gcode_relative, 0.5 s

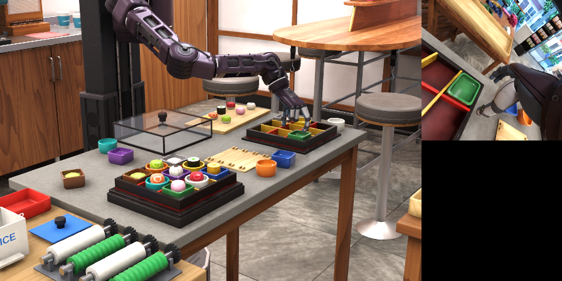R 630 -86 82, 0 0 -100, 97 -25 0, 65, tips 13 0 104, 20 78 105, 5 78 105, -8 34 55, -18 33 50. Base. Camera 1179 -1706 607, -43 84 -32, 89 46 -1

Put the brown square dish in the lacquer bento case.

G91 G1 X-0.7 Y-2.2 Z-0.3 A-0.2 B0.1 C0.0 S65.4
M100 (base) -9.8 -34.1 -11.4
